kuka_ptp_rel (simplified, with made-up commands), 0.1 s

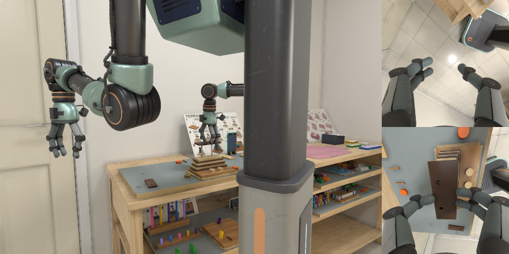R joints -27 39 124 30 -87 -136, 309 -354 149, 9 -4 -99, -91 40 -10, 37, tips 0 -28 130, 12 26 130, -12 26 131. L joints 6 -9 107 -10 -114 13, 435 198 191, 0 0 -100, -96 -27 0, 48, tips 0 33 146, 12 -32 146, -12 -32 146. Torso joints 870. Base. Camera -258 481 326, 62 -78 -10, -78 -62 -2

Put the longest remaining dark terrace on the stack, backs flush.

R: PTP_REL {A1 -0.19, A2 -0.08, A3 -0.26, A4 -0.13, A5 0.40, A6 -0.15}
R: GRIP(21.6)
L: PTP_REL {A1 -0.05, A2 -0.01, A3 0.08, A4 -0.01, A5 -0.01, A6 -0.01}
L: GRIP(48.8)
